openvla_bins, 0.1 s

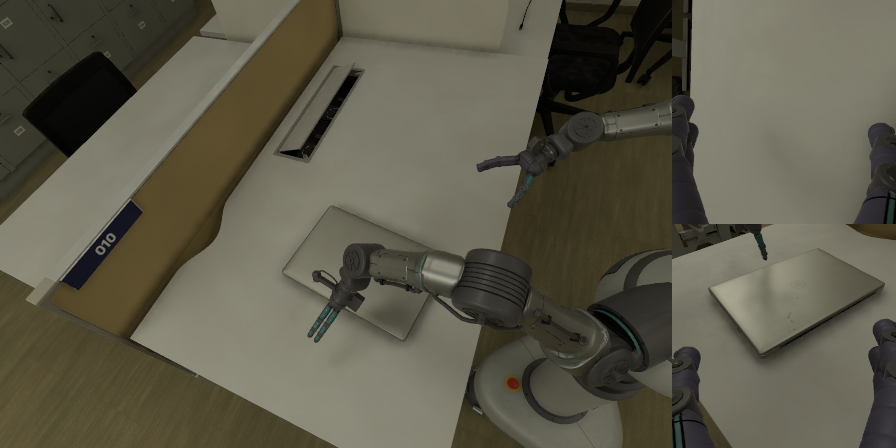R 314 -78 729, -82 54 20, -39 -78 49, 83, tips 0 -50 96, 8 49 97, -8 49 97. L -20 191 740, -42 74 52, 40 -36 84, 83, tips 0 50 96, 8 -49 97, -8 -50 97. Camera 1577, -15 -54 -83

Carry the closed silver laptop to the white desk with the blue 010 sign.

128 128 128 128 128 128 255 128 128 128 128 128 128 128 128 128 119 124 132 125 143 142 255 128 128 128 128 128 128 128 128 128
